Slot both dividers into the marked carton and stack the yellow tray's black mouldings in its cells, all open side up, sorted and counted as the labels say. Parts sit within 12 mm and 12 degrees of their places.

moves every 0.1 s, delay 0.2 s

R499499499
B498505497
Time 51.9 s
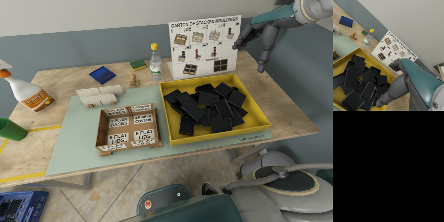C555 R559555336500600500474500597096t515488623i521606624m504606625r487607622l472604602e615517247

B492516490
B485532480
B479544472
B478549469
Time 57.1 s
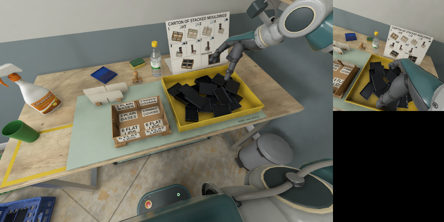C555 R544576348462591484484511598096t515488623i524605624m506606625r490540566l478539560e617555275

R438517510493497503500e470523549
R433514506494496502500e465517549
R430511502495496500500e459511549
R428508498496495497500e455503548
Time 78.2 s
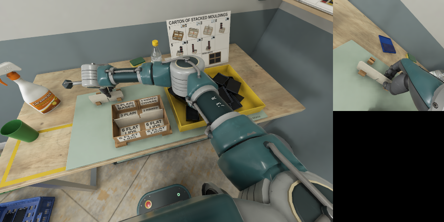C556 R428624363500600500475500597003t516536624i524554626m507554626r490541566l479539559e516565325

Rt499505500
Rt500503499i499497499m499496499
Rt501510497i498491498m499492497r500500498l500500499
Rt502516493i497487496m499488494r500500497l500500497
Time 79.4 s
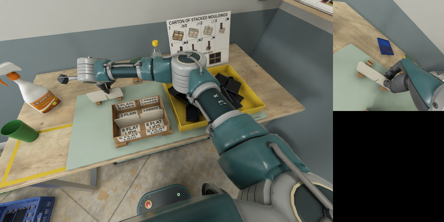C556 R428613362500600500474500597000t515539624i524552626m506552625r490540559l479539554e516559326

R516466490499483500500
R523483485500476501500
R528496481500471501500
R529501480499469501500m498488493r499501499l500501499
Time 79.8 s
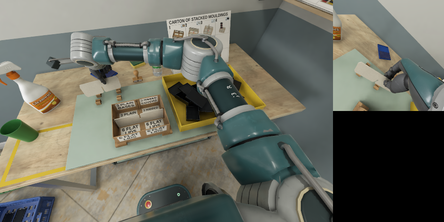C556 R433599359499600500455499589000t515539624i524551626m507552626r490541557l479540552e528552329

R528501480499469501500
R528501479500469501500e544502498
R528501479500469501500
R528500480500470501500
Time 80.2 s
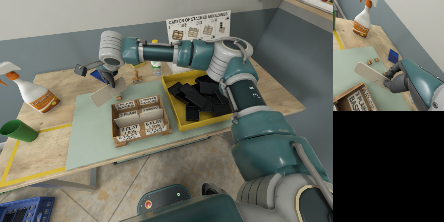C556 R445599351498600500422498562000t516539624i524551626m509552626r490542556l478541551e547554329

R528500480500470501500
R528501479500469501500
R528501479500469501500
R527501480500469501500
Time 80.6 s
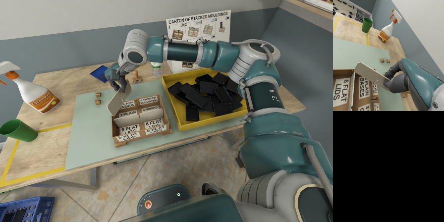C556 R458598342496600499402496519000t516539624i524551626m509552626r490542556l478541551e562556326

R527502481500470501500
R525504481500472501500
R519505485500479501500t503521491i497489495r500501500
R509504492499489500500
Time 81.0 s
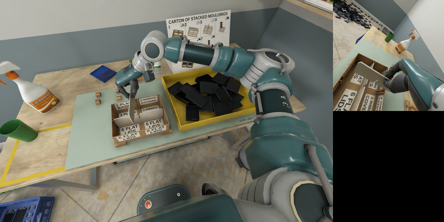C556 R468599334494600499402494480000t516539624i524551626m509552626r490542556l478541551e570561323

hold
R498500499
R499500498500500500500
hold
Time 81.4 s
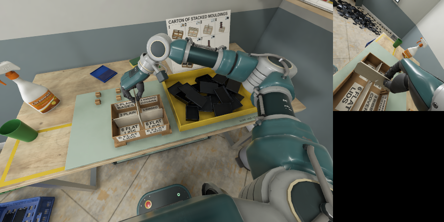C556 R469600333494600498404494474000t516539624i524551626m509552626r490543556l478541551e572562322

R499500499e501497499
R496500498500501501500
R494501496501502502500
R496504495
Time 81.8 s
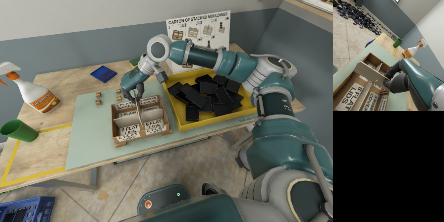C556 R469602333493600498404493475000t516539624i524551626m509552626r490543556l478541551e572564322

R499503498
R500505499
R499507499t504521491i497490496m496487493
R499509499
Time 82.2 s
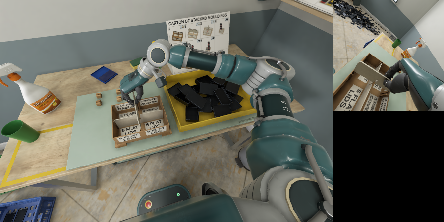C556 R468603333492600499403492476000t516539624i524551626m509552626r490543556l478541551e572565322

R499508499
R500506499
R499504498
R499503498
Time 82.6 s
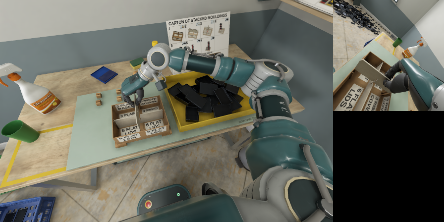C556 R468607333492600499403492476000t517539624i524552626m509551626r490543556l478541551e572566322

hold
hold
hold
R500493499
R500487499
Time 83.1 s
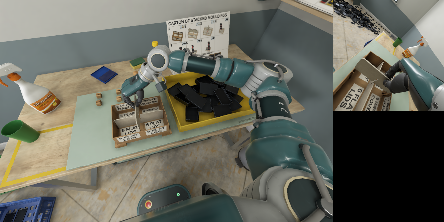C556 R468607333492600499403492476000t517539624i524552626m509551626r490543556l478541551e572567322

R499482499
R499484499
R499489499
hold
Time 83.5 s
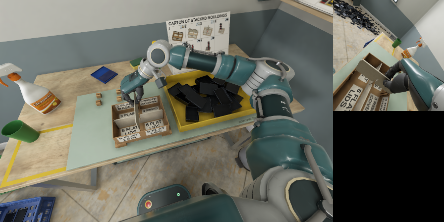C556 R468601333492600499403492476000t517539624i524552626m509551626r490543556l478541551e572564322

hold
hold
R501500499503499501500
R503500499505497502500
R504501499506496503500
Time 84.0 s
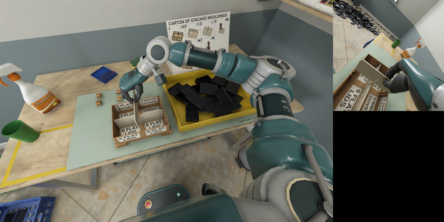C556 R468601333491600500403492476000t517539624i524552626m509551626r490543556l478541551e572564322

R504501499506496503500
R502501499504497502500
hold
hold
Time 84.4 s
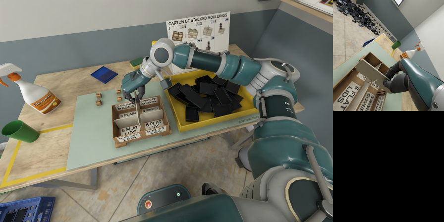C556 R470601333487599507405490470000t517539624i524552626m509551626r490543556l478541551e575565320

hold
hold
R499499499498499499500
R499499499495498499500
R499499500494498499500
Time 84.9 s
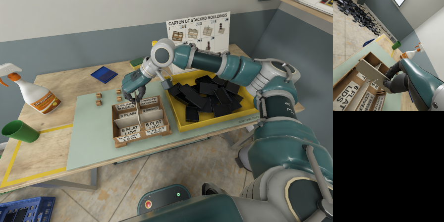C556 R470601333488599506405490469000t517539624i524552626m509551626r490543556l478541551e574565321

R499500500494499498500
Re496498502
hold
hold
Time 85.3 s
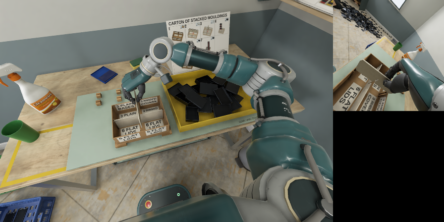C556 R469601333490599498406490468000t517539624i524552626m509551626r490543556l478541551e572565321

R498502498
R496505497
R494506496500499499500
R494505496501499498500
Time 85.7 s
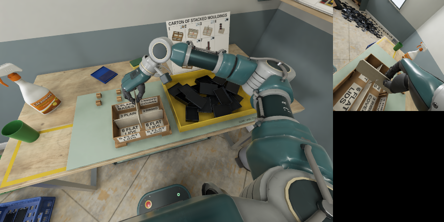C556 R469602333490599498406490468000t517539624i524552626m509551626r490543556l478541551e572565322

R496505497
R498504498t502521491i498490496m496487492
R499505499
R499507499
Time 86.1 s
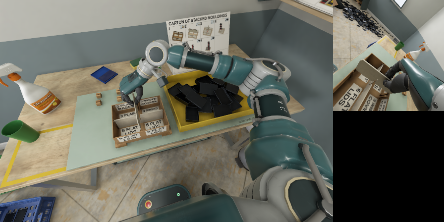C556 R468604332491600499406491467000t517539624i525552626m509551626r490543556l478541551e570566322

R500509499i497492496
R500508499
R500506499
R499504499
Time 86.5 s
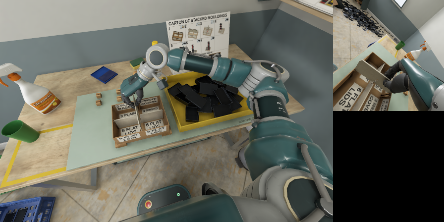C556 R468607332491600499406491467000t517539624i525552626m509551626r490543556l478541551e571568322

R499503498
R499501498
hold
hold
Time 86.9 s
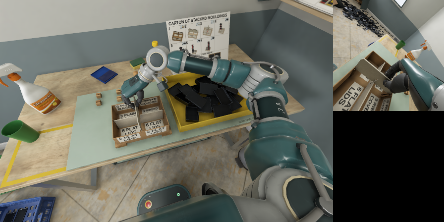C556 R468608332491600499406491468000t517539624i525552625m509551626r490543556l478541551e570568322

R499493498
R499487498
R499483499
R499484499e502491501
R500489499
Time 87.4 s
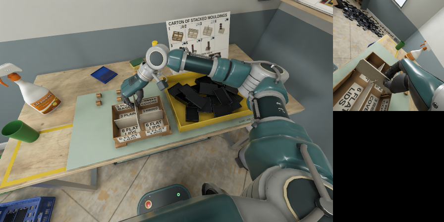C556 R467605332491600499406491467000t517539624i525552625m509551626r490543556l478541551e570567322

hold
hold
R499500499
hold
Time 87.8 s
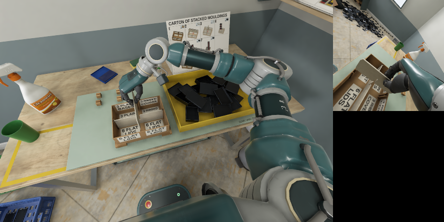C556 R468602332491600499406491467000t517539624i525552625m509551626r490543556l478541551e570564322

R501500499502501501500
R504500498506501503500
R505500498507500503500
R503500498
hold
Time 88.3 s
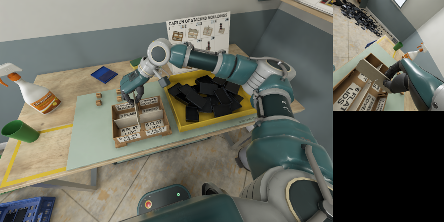C556 R469602332488599505406491468000t517539624i525552625m509551626r490543556l478541551e573565321

hold
hold
R498501499499500499500
R496503499498500499500
R494504499497500498500
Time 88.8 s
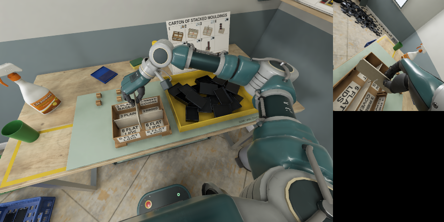C556 R469602332488599505406491467000t517539624i525552625m509551626r490543556l478541551e573565321

R495504499497500498500
R497503498
R499503499499500500500
R499505499
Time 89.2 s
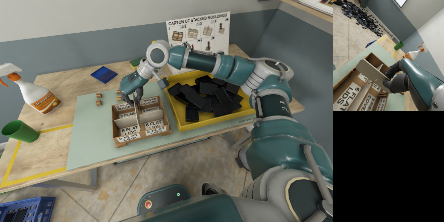C556 R468604332491600502406492468000t517539624i525552625m509551626r490543556l478541551e571565322

R499507499
R499509498
R500508498
R500507499
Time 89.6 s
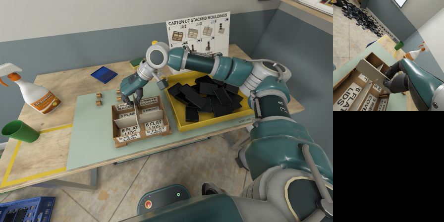C556 R467606332490600501406491468000t517539624i525552625m509551626r490543556l478541551e571567322

R499504499
R499502499
R499501498
hold
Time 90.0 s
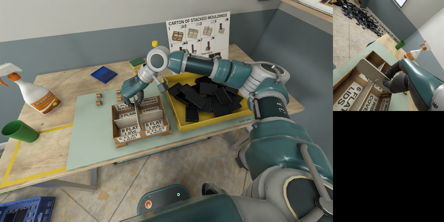C556 R467608332490600501406491468000t517539624i525552625m509551626r490543556l478541551e571568322

hold
Rt503521491i497492497
hold
hold
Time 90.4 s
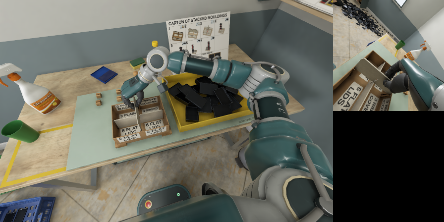C556 R467608332490600501406491468000t517539624i525552625m509551626r490543556l478541551e571568322

R500494498
R500488498
R499483499
R499484500
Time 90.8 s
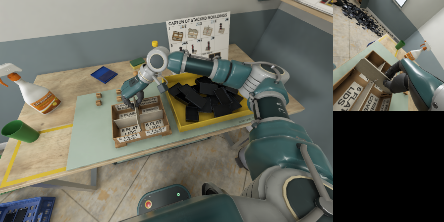C556 R468607332490600501406491467000t517539624i525553626m509551626r490543556l478541551e571567322

R499490500
R499496499
hold
hold
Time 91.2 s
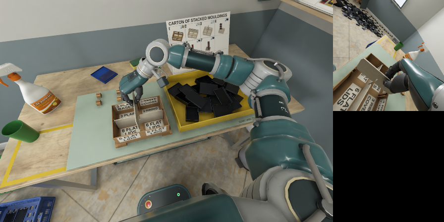C556 R467602332490600501406491468000t517540624i525553626m509551626r490543556l478541551e571566322

hold
R503500499503500502500e508497497
R505500499506500504500
hold
R501499498i497490497
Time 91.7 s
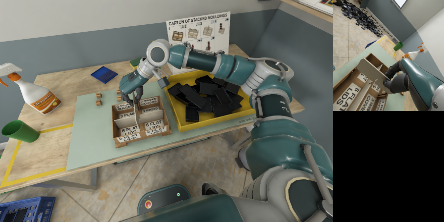C556 R469602332488599505406490467000t517540624i525553626m509551626r490543556l478541551e574565321

hold
hold
R499500499499499500500
R498501500497498499500
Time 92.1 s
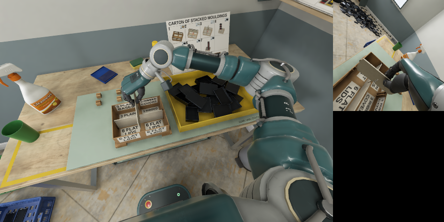C556 R469602332487599506406489467000t517539624i526553626m509551626r490543556l478541551e574565321

R498502500496497499500
R498502500495497499500
R499503499
R499503499498499499500
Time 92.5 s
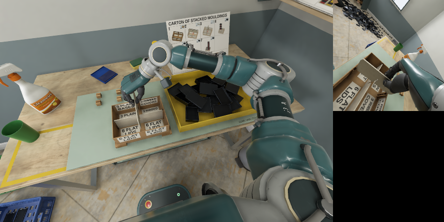C556 R468603333487599501407489464000t517539624i526553626m509551626r490543556l478541551e572566321

R499502499
R499501499
hold
hold
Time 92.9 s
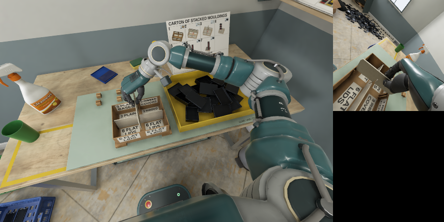C556 R468604333488599499407489464000t517539624i526553626m509551626r490543556l478541551e571567322

hold
R500500499498500500500
R500500500496501500500
hold
R499501499
R499503498
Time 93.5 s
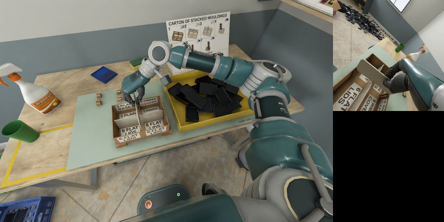C556 R469604333488599495407487465000t517539624i526553626m509551626r490543556l478541551e571567322

R499505498
R499506499
R500507499
R500506499
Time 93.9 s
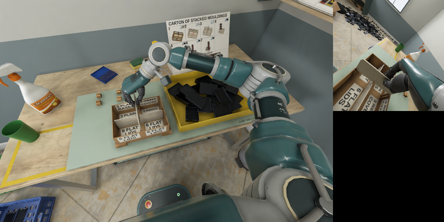C556 R468606333488599495407487465000t517539624i526553626m509551626r490543556l478541551e571568322

R500505499
R499502499
hold
Rt502520492i496490496m496488493
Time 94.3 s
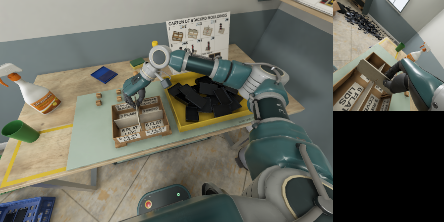C556 R469608333488599495407487465000t517539624i526553626m509551626r490543556l478541551e571569321

hold
hold
R499506499
R499514499i497489495
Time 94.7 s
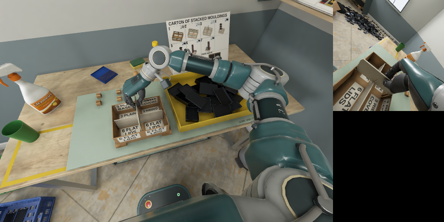C556 R468608333488599495407487465000t517539624i524553626m509551626r490543556l478541551e571569321

R500522498
R500525498
R500525498
R499523499e499509498
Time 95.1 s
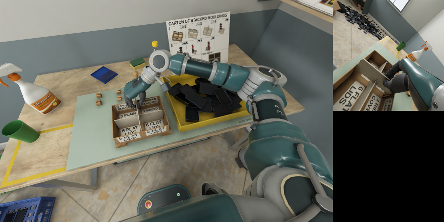C556 R468614333488599495407487465000t517539624i525552626m509551626r490543556l478541551e571573320

R499518499e499506499
R499513498e500505499
R499506498e500504499
Re501501499
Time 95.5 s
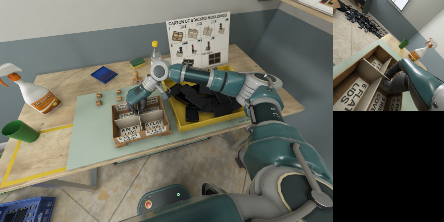C556 R468623333488599495407487465000t517539624i525552626m509551626r490543556l478541551e571575320

R500501499
hold
hold
Rt501511496i498495498m498494497
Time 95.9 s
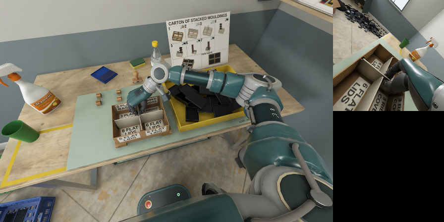C556 R468623333488599495407487465000t517539624i525553626m509551626r490543556l478541551e571576320

Rt500499500i500499500m500499500
Ri500501500m500501500
Rt500498500i500501500m500502500
Rt500499500i500502500
Rt500498500i500503500m500503500
Rt499492500i500512500m500511499r500499502l500500502
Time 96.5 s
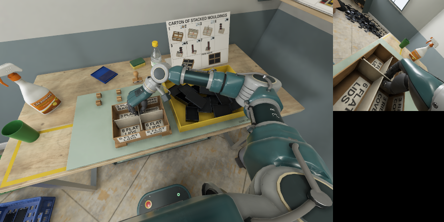C556 R468624333488599495407487465002t517536624i525554626m509553626r490543556l478541551e571576320

Rt499488500i500514499m500514499r500498506l500499503
Rt499491500i501517499m499512500r500499505l501498506
Rt499496500i499513498m498506500r500499503
Ri498509498r500500502l500500503
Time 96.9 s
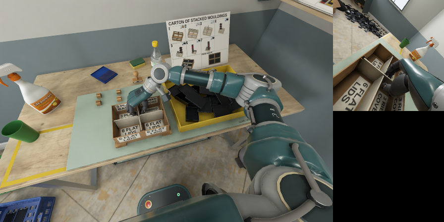C556 R469624333488599495407487465025t516527624i525567625m508566625r490541561l478540554e571576320

Ri498504499r500500502l500500502
Ri499501500r500500502l500500502
Ri500498501r500500502
R499493499i501494502r500500502
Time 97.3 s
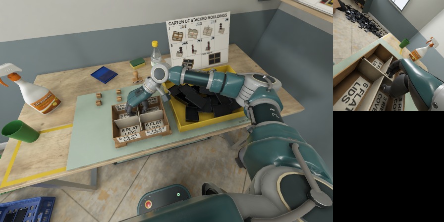C556 R468624333488599495407487465030t515526624i523575624m507568625r490541564l478539558e571576320

R499481499i501493502l501500501
R499471499
R500469499r500499501
R500469499
R499469499
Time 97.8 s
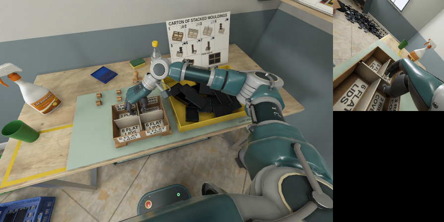C556 R468614333488599495407487465027t515526624i524568626m507568625r490541565l479539559e571572321

R499468499e499483504
R499469499
R499475499
R499487499
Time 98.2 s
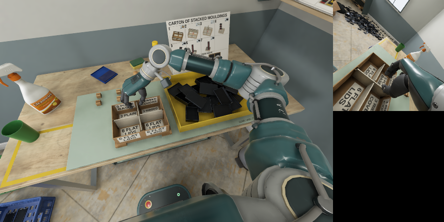C556 R468603333488599495407487465027t515526624i524567626m507568625r490540566l479539560e571566322

hold
hold
hold
B500497500
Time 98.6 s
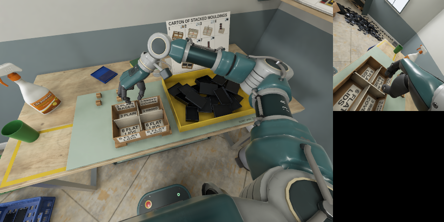C556 R468598333488599495407487465027t515526624i524567626m507568625r490540566l479539560e571564322

B500488500
B499476500
B499464500
B498456500
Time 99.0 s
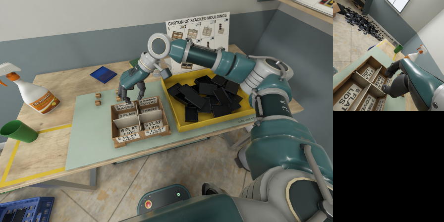C556 R469599333488599495407488465027t515526624i524567626m507568625r490540566l479539560e573565322

B499452500
B499453500
B499459500
B499469500
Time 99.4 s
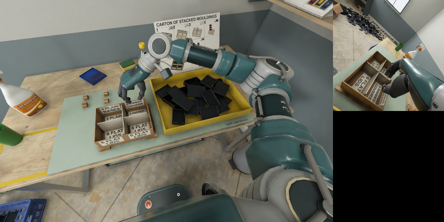C556 R469599333488599495407487465027t515526624i524567626m507568625r490540566l479539560e571565322

B499481500
hold
hold
hold
